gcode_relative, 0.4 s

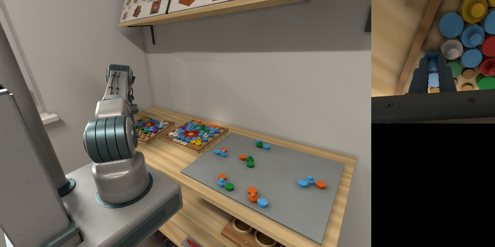R 430 593 43, -1 0 -100, 67 -74 -1, 13. Base. Camera -123 -471 524, 63 66 -41, 69 -72 -9

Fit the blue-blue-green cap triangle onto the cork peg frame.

G91 G1 X0.0 Y0.1 Z-0.3 A0.0 B0.0 C0.0 S27.5
